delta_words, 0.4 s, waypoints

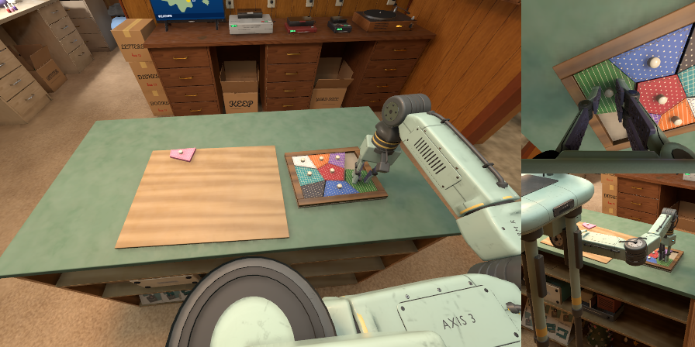R 327 507 398, -1 100 0, -96 -1 27, 24. Base. Head -5 51. Camera 544, 0 78 63, 100 0 0

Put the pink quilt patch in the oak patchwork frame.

R up 8 tipaway 0 open 1 B500500500 E500500
